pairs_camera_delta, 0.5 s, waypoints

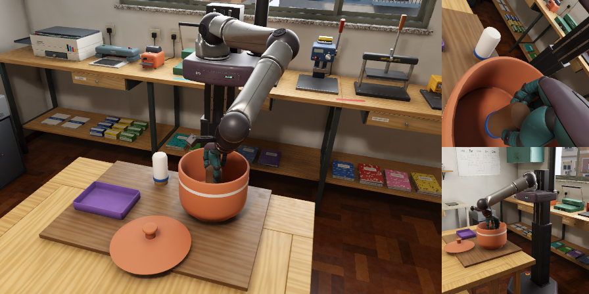R -25 81 1025, -3 87 48, -32 -47 82, 42, tips 14 19 124, 21 75 126, 3 77 126, -12 70 121, -28 72 110. Base. Camera 717, 4 -87 -49

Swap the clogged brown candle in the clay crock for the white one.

position x=+3 y=+0 z=-1 rotation rx=+2.8 ry=-61.8 rz=-34.1 grip=-15 thumb thumb_x=+2 thumb_y=+32 thumb_z=-10 index index_x=-1 index_y=-17 index_z=-4 middle middle_x=+2 middle_y=-11 middle_z=-3 ring ring_x=+0 ring_y=+0 ring_z=+0 little little_x=+0 little_y=+0 little_z=+0 | base forward=+0 left=+0 turn_left=+0.0
